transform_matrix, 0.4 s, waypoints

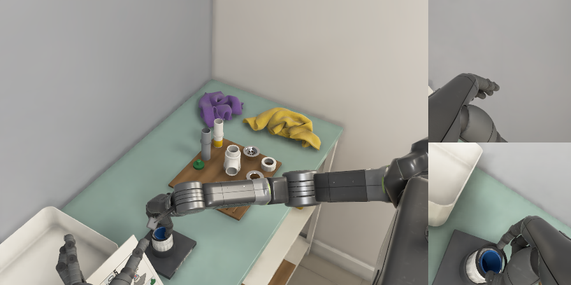R 614 -54 106, 0 1 -100, 95 -32 0, 25, tips 15 20 124, 15 74 125, 6 45 63, -10 43 56, -22 42 51. L 484 281 520, 42 -89 17, -90 -43 -1, 96, tips 15 12 123, 21 -106 124, 4 -106 125, -13 -107 122, -28 -104 102. Base. Camera 139 614 1142, 32 -68 -66, -90 -44 2
right matrix: 0.320 0.947 -0.001 0.614 0.947 -0.320 0.007 -0.054 0.007 -0.004 -1.000 0.106; gripper: 0.025; thumb: 0.015 0.020 0.124; index: 0.015 0.074 0.125; middle: 0.006 0.045 0.063; ring: -0.010 0.043 0.056; little: -0.022 0.042 0.051
left matrix: -0.085 -0.904 0.418 0.484 0.151 -0.427 -0.892 0.281 0.985 -0.013 0.173 0.520; gripper: 0.096; thumb: 0.015 0.012 0.123; index: 0.021 -0.106 0.124; middle: 0.004 -0.106 0.125; ring: -0.013 -0.107 0.122; little: -0.028 -0.104 0.102
base: 0.000 0.000 0.000

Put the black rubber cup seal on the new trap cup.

right matrix: 0.319 0.947 0.023 0.611 0.945 -0.320 0.062 -0.057 0.066 0.002 -0.998 0.099; gripper: 0.010; thumb: 0.015 0.026 0.124; index: 0.016 0.068 0.125; middle: 0.006 0.045 0.064; ring: -0.011 0.042 0.056; little: -0.021 0.042 0.052
left matrix: -0.086 -0.904 0.418 0.484 0.151 -0.427 -0.892 0.280 0.985 -0.014 0.173 0.520
